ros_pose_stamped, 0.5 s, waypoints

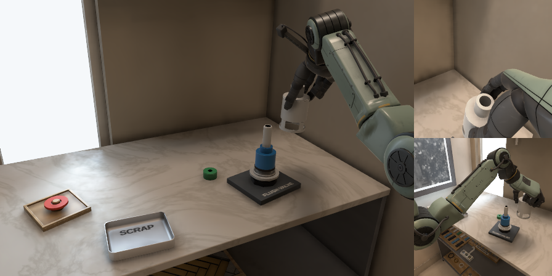R 656 -104 234, 35 19 -92, 46 -89 -1, 62, tips 19 15 149, 31 97 150, 8 97 150, -14 52 67. Base. Camera -132 484 550, 84 -35 -41, -38 -92 1
pose: {position: {x: 0.6556, y: -0.1043, z: 0.2344}, orientation: {x: -0.952, y: -0.228, z: -0.198, w: 0.052}}
gripper: {position: 0.0623}
thumb: {thumb_x: 0.0192, thumb_y: 0.0155, thumb_z: 0.1486}
index: {index_x: 0.0307, index_y: 0.0969, index_z: 0.1498}
middle: {middle_x: 0.0080, middle_y: 0.0968, middle_z: 0.1497}
ring: {ring_x: -0.0138, ring_y: 0.0520, ring_z: 0.0671}
base: {forward: 0.0000, left: 0.0000, turn_left: 0.000}

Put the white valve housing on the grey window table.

pose: {position: {x: 0.6685, y: -0.1614, z: 0.1376}, orientation: {x: -0.975, y: -0.090, z: -0.204, w: 0.020}}
gripper: {position: 0.0478}
thumb: {thumb_x: 0.0205, thumb_y: 0.0356, thumb_z: 0.1467}
index: {index_x: 0.0297, index_y: 0.0869, index_z: 0.1488}
middle: {middle_x: 0.0080, middle_y: 0.0878, middle_z: 0.1482}
ring: {ring_x: -0.0138, ring_y: 0.0521, ring_z: 0.0672}
base: {forward: 0.0001, left: 0.0000, turn_left: 0.000}
